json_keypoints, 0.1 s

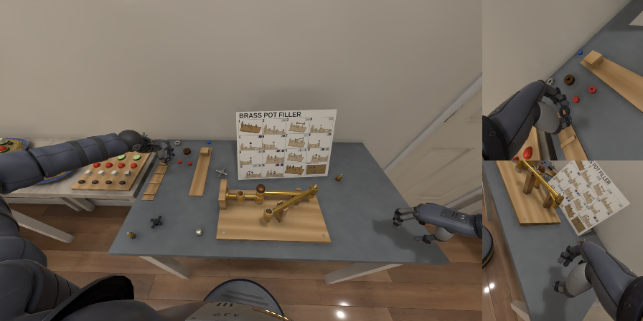R 381 -460 109, 0 0 -100, 71 71 0, 36, tips 14 21 124, 24 73 126, 6 73 125, -10 40 66, -21 39 59. L 580 429 67, 0 0 -100, -100 -1 0, 20, tips 15 -28 124, 24 -62 125, 6 -64 125, -10 -42 57, -22 -42 51. Base. Camera 129 13 611, 67 11 -73, 16 -99 0
{"right": {"points": [380.5, -460.2, 229.4, 360.7, -480.1, 109.4, 400.5, -440.2, 109.4], "thumb": [14.4, 21.3, 124.1], "index": [23.6, 72.6, 125.5], "middle": [6.0, 72.8, 125.4], "ring": [-9.9, 40.1, 65.8], "little": [-21.2, 39.4, 59.1]}, "left": {"points": [580.3, 429.2, 187.1, 560.3, 429.2, 67.2, 600.2, 429.7, 67.1], "thumb": [15.5, -27.9, 124.2], "index": [24.1, -62.1, 125.3], "middle": [6.3, -63.5, 125.4], "ring": [-9.8, -42.0, 56.7], "little": [-21.9, -41.8, 51.1]}, "base": [0.0, 0.0, 0.000]}

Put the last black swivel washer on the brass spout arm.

{"right": {"points": [380.3, -460.5, 229.4, 360.6, -480.3, 109.4, 400.4, -440.4, 109.5], "thumb": [14.2, 21.3, 124.0], "index": [24.4, 72.4, 125.7], "ring": [-10.0, 39.8, 66.2], "little": [-20.9, 39.5, 59.2]}, "left": {"points": [572.2, 379.1, 206.3, 559.5, 380.5, 86.3, 584.8, 378.2, 86.3], "thumb": [16.0, -37.9, 121.8], "index": [23.4, -57.9, 124.2], "middle": [6.2, -57.1, 122.8], "ring": [-10.8, -42.8, 55.9], "little": [-21.3, -41.0, 51.8]}, "base": [0.1, 0.0, 0.000]}
